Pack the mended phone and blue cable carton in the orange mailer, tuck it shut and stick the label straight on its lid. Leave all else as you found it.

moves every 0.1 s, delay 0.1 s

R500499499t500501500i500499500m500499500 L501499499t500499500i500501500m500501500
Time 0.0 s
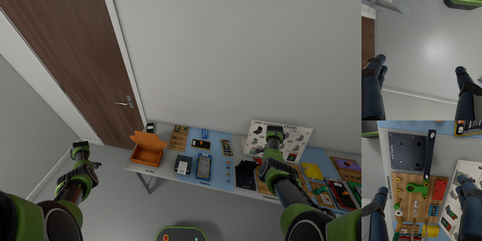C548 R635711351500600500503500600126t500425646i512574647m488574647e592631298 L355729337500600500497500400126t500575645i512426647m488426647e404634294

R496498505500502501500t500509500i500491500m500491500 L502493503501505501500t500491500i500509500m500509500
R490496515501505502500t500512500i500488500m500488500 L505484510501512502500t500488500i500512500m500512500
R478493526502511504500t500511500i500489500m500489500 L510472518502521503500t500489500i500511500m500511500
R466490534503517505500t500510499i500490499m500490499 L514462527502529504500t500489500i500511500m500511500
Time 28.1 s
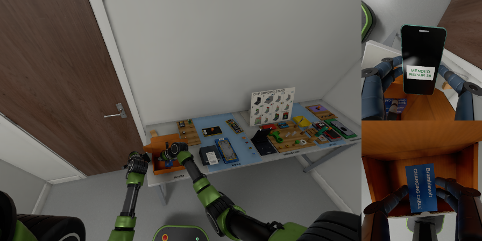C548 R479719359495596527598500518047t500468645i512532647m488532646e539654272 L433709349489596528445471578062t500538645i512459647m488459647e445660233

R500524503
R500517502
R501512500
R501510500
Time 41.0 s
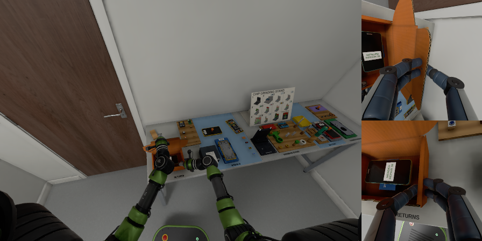C547 R506721356469580551593516531005t500488645i512511646m488510646e554660251 L471677369484565574486424563000t500508645i512493645m488492645e443660240

L500517495522500505500i500516492m500517492
L500518496522500505500
L500518497521501505500
L499518499522501505500
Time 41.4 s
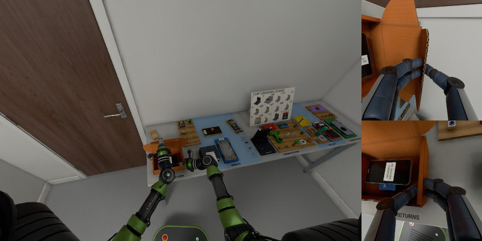C547 R506721356469580551593517531005t500488645i512511646m488510646e554660251 L471681368481545587491411544000t500507644i512493645m488493645e441660237

L499518500522500505500
L499521501522500505500
Rm500488495 L500521501520500504500
L500515499513501503500
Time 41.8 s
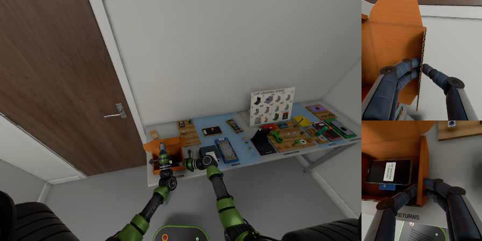C547 R506721356469580550593516531005t500488645i512511646m488510646e554660250 L471687368479517596497401517000t500506643i512493645m488493646e444661242

L500506497505501501500
L500494494494500499500t500478488i500518491
L501486492486499497500
L501483492484499496500
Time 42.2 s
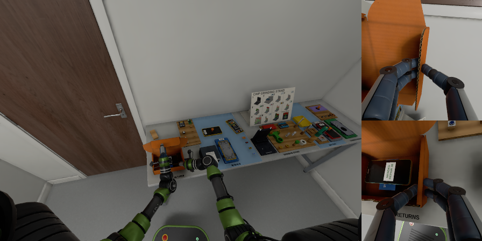C547 R507721356469581550593516531005t500488645i512511646m488510646e554660250 L471687366479519596497402518000t500506643i512492646m488492646e443660240

L501485494487500497500
L501490497i500519490m500518490
hold
hold
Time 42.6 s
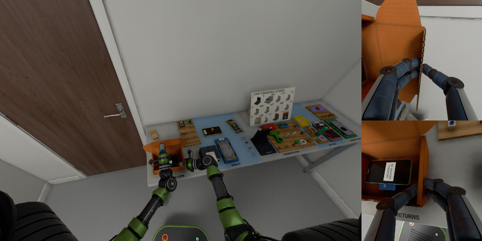C547 R507721356469581550593516531005t500488645i512511646m488510646e554660250 L471683365480530593494405530000t500506644i512492646m488492646e441660236

L500499499500500500500
hold
hold
R500498499t500511495i500491496m500491497 L500499498t500484492i500515493m500514494
Rt500504499i500497499m500497499 L500498498t500494498i500505498m500505498
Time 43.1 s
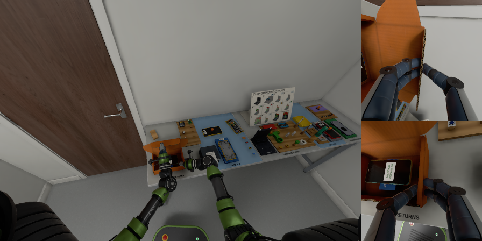C547 R507721356469581550593516531005t500488645i512511646m488510646e554660250 L471683365480531593494405530000t500506644i512492646m488492646e440660236

R500497499t500499500i500501500m500501500 L500498498t500501500i500499500m500499500
R501496498t500498500i500502500m500502500 L500498497t500502500i500498500m500498500
R503490496501499500500t500497500i500503500m500503500 L499495491500499498500t500503500i500497500m500497500
R505483494501498500500t500496500i500504500m500504500 L496490484500496493500t500503499i500496500m500496500
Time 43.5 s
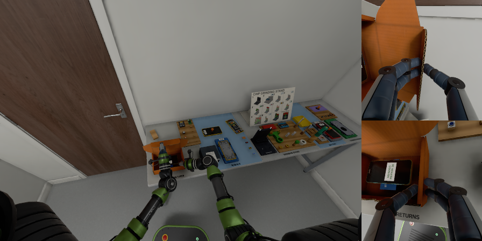C547 R507720356469580550593517532010t500486645i512513647m488512647e554660250 L471683364480531593494405530002t500509645i512490646m488490646e440660236

R508471497504496498500t500487500i500512500m500512500 L483486479500490481500t500514500i500488500m500488500
R509460504506492496500t500482500i500516500m500517500 L468486478499483469500t500524500i500481500m500481500
R509452517510488494500t500486500 L456492482497476459500
R509450528512484492500t500493500 L452501487496473453500t500511500
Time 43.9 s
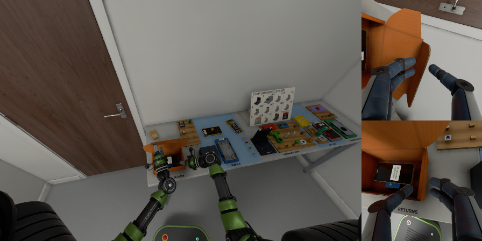C547 R509709356468579553592512538036t500472645i512525647m488525647e554660248 L464678358477537590466410528032t500526645i512477646m488477646e437659232

R511452535515480490500 L455509491495470450500i500495500m500495500
R515457537516476488500 L459514492496469449500t500499501
R517468534517473488500i500501500 L465515492496468450500
R518480530516471489500 L469515492496467451500
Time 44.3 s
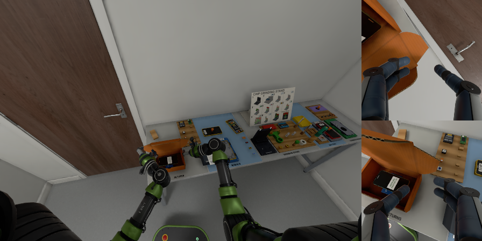C547 R514693368463573558579492560045t500468645i512530647m488531647e554659258 L449682354476557578415449511046t500532645i512470646m488470646e438659231

R516493528516469490500 L472513495496466452500
R513503528516468492500 L473511498496465452500
R509513528515468494500 L474510501496464453500
R506520526514469496500 L476511504496464453500
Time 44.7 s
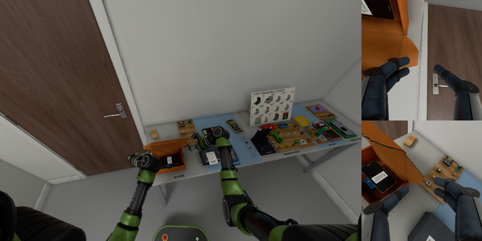C547 R519692380447566554546468583046t500468645i512531647m488531647e556653278 L437688353486574566406511467045t500532646i512470646m488469646e444660239

R503520519511474498500 L479513505496465452500
R502516511508480499500 L481515505497467452500
R501509504505488499500 L482515505498467451500
L484514506499467451500
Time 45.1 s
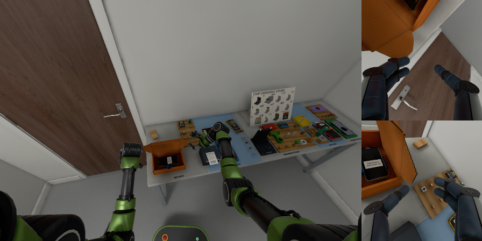C548 R520698384436561546523459588046t500468645i512531647m488531647e557648287 L431693354503580561440550437045t500532646i512470646m488469646e445660246

L489512509499468450500
L494511514498469450500
L500508520496471450500
R500499500 L504506523494473451500
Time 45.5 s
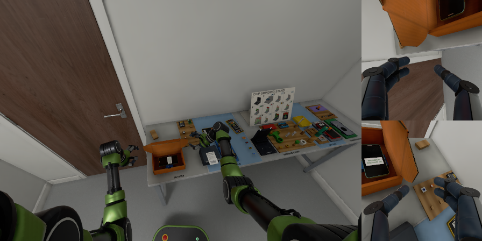C548 R520698385435561545520457588046t500468645i512531647m488531647e557647289 L428697359525572564505565424045t500532646i512470646m488469646e442660254

L507502521494479459500
L507500516494485469500
L506498509497492482500
hold
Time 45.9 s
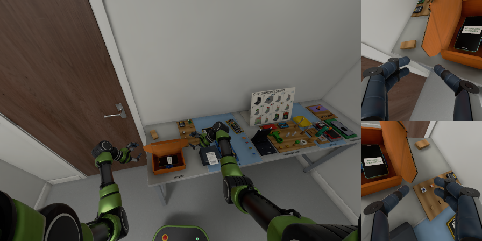C548 R520698385435561545520457588046t500468645i512531647m488531647e557647289 L431698366541562567553544427045t500532646i512470646m488469646e436658263

L502499499500499497500
hold
L501500499
R499499499t500504500i500496500m500495500 L502499500t500495500i500503501m500504501
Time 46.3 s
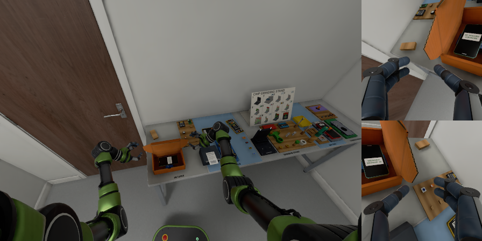C548 R520698385435561545521457588046t500468645i512531647m488531647e557647289 L431698366542561568555543428045t500532646i512470646m488469646e436658263

R494500496t500505500i500495500 L508499501500502500500i500504501
R488500493t500505500i500495500m500494500 L515499503500504501500t500495500i500504500m500505500
R482500491t500505500i500495500m500494500 L522500504t500495500i500505500m500506500
R480499492t500505500i500495500m500494500 L524500504500503500500t500495500i500506500m500506500
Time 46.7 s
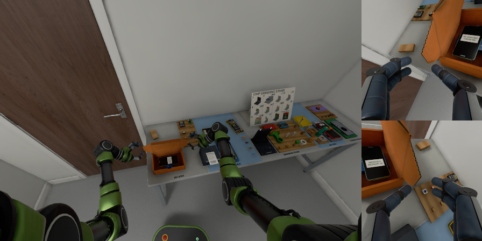C548 R516698383435561545521457588035t500473645i512526647m488525647e556648288 L435698367543561566552543426035t500526646i512474647m488474647e436658264

R480499493t500505500i500495500m500494500 L523499504t500495500m500505500
R483499495t500505500i500495500m500494500 L520499503t500495500i500505500m500506500
R489499497t500505500i500495500m500494500 L513499502t500495500i500505500m500506500
Rt500505500i500495500m500494500 Lt500495500i500505500m500506500
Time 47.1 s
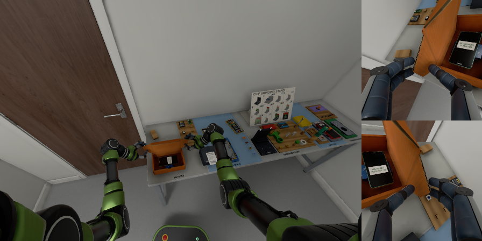C548 R510698382435561545521457588024t500479645i512520647m488519647e554648286 L442698369545561565551542425024t500521646i512479647m488480647e438658264

Rt500505500i500495500m500494500 L502499499t500495500i500505500m500506500
Rt500505500i500495500m500494500 Lt500495500i500505500m500506500
Rt500505500i500495500m500494500 Lt500495500i500505500m500506500
Rt500505500i500495500m500494500 Lt500495500i500506500m500506500
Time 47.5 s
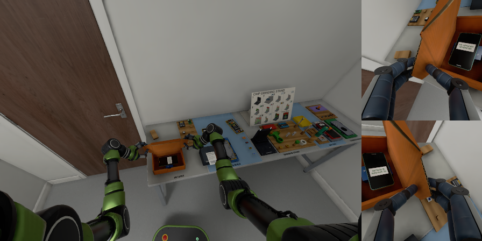C548 R510698382435561545521457588011t500485645i512515647m488512647e554648286 L443698369545561565551542425012t500515646i512485647m488487647e438658264

Rt500505500i500495500m500494500 Lt500495500i500506500m500506500
Rt500505500i500495500m500495500 Lt500495500i500506500m500506500
Rt500499500i500495500m500499499 Lt500499500i500506500m500501499
Rt500499500i500495500 Lt500497499i500502499m500504498
